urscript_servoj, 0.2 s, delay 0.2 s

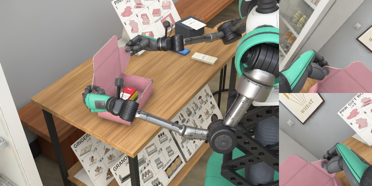R joints 34 32 -45 115 -27 -55 147, 608 -70 184, 75 64 -18, 65 -76 1, 0, tips 16 37 124, 21 50 125, 4 52 124, -12 54 121, -27 52 110. L joints 28 20 4 92 65 -42 40, 667 225 184, 44 -88 -19, -89 -45 -1, 0, tips 15 -38 124, 21 -51 124, 5 -52 126, -13 -56 121, -28 -51 109. Torso joints 206. Base. Camera 177 1270 1040, 22 -75 -62, -97 -23 -6
servoj([0.5885, 0.5639, -0.7793, 2.0126, -0.4634, -0.9623, 2.5699]) # right
rq_move(255) # right
set_thumb([0.016, 0.037, 0.124]) # right
set_index([0.021, 0.050, 0.125]) # right
set_middle([0.004, 0.052, 0.124]) # right
set_ring([-0.012, 0.054, 0.121]) # right
set_little([-0.027, 0.052, 0.110]) # right
servoj([0.4878, 0.3456, 0.0762, 1.6128, 1.1392, -0.7271, 0.6961]) # left
rq_move(255) # left
set_thumb([0.015, -0.038, 0.124]) # left
set_index([0.021, -0.051, 0.124]) # left
set_middle([0.005, -0.052, 0.126]) # left
set_ring([-0.013, -0.056, 0.121]) # left
set_little([-0.028, -0.051, 0.109]) # left
set_torso([0.206])
set_base([0.000, 0.000, 0.0000])

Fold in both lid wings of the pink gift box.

servoj([0.5772, 0.2713, -0.8825, 1.9365, -0.8010, -1.3474, 2.6096]) # right
set_thumb([0.016, 0.053, 0.118]) # right
set_index([0.020, 0.042, 0.121]) # right
set_middle([0.005, 0.048, 0.122]) # right
set_ring([-0.012, 0.052, 0.120]) # right
set_little([-0.026, 0.050, 0.109]) # right
servoj([0.2896, 0.1169, 0.0779, 1.9246, 0.4539, -0.6465, 1.1639]) # left
set_thumb([0.016, -0.054, 0.118]) # left
set_index([0.021, -0.044, 0.122]) # left
set_middle([0.005, -0.045, 0.122]) # left
set_ring([-0.013, -0.056, 0.120]) # left
set_little([-0.027, -0.049, 0.109]) # left
set_base([0.000, 0.000, -0.0001])
